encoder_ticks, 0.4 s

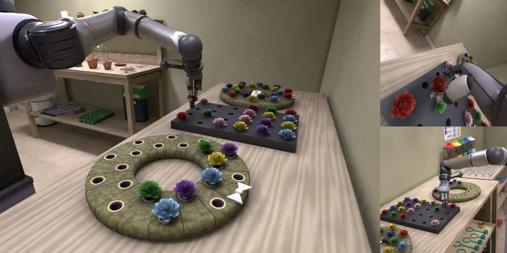R joints 104 -12 -77 119 115 -93 -120, 395 -374 956, 0 0 -100, 98 22 0, 40, tips 12 12 104, 20 64 105, 5 65 105, -8 34 51. Torso joints 768. Base. Camera -339 -690 1177, 84 37 -39, 40 -91 1
3236,1906,1169,3402,3355,988,684,40,12,12,104,20,64,105,5,65,105,-8,34,51,768,0,0,2048

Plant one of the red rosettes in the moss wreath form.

3284,1989,1097,3438,3323,1039,792,24,13,17,104,20,59,105,5,63,105,-8,35,49,768,0,0,2048
